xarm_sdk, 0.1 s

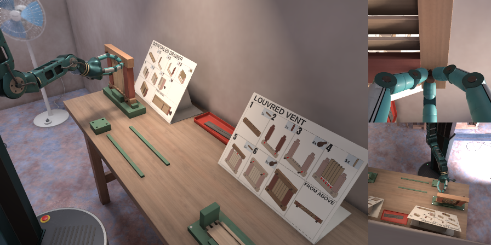R 386 392 253, 86 51 -4, 28 -41 87, 8, tips 0 -11 151, 12 7 151, -11 6 151. Base. Camera 573 -859 737, 7 83 -55, 100 -9 -1
arm.set_servo_cartesian([386.0, 392.0, 253.0, 92.5, -30.0, 119.2])
arm.set_gripper_position(49)
arm.move_thumb(0.0, -11.5, 151.4)
arm.move_index(11.6, 6.7, 151.3)
arm.move_middle(-11.0, 6.3, 151.1)
base.move(0.0, 0.0, 0.0)

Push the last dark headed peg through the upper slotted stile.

arm.set_servo_cartesian([393.1, 396.1, 252.6, 92.6, -30.0, 119.3])
arm.set_gripper_position(162)
arm.move_thumb(1.0, 16.3, 132.5)
arm.move_index(-21.3, -16.2, 120.5)
arm.move_middle(21.9, -12.6, 122.3)
base.move(0.1, 0.0, 0.0)
